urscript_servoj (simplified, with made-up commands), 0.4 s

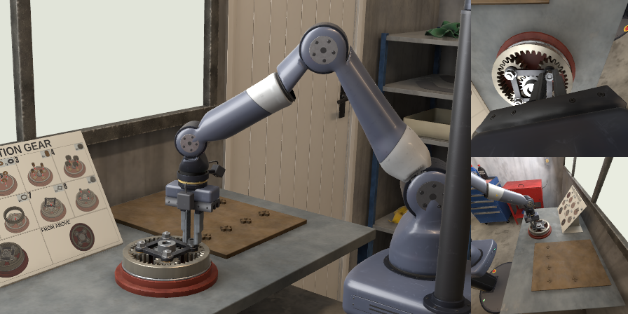R joints -30 44 78 0 58 104, 494 253 90, 0 0 -100, -96 -28 0, 16. Torso joints 542. Base. Camera -532 1414 673, 60 -76 -25, -78 -62 2
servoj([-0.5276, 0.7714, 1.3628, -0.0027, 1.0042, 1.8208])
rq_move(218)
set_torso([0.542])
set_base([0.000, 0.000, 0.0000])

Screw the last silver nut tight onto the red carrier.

servoj([-0.5261, 0.7692, 1.3637, 0.0028, 1.0044, 2.7181])
rq_move(255)
set_base([0.000, 0.000, 0.0003])
